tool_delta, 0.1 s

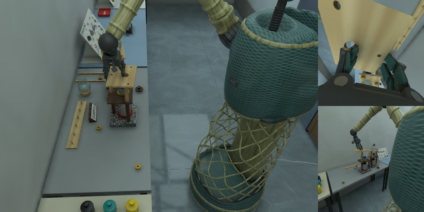R -207 834 1125, 0 94 35, -100 -1 3, 69. Base. Camera 1972, 2 69 72, 100 -2 0

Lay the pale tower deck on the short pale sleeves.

R485491508498500491485 B500500500
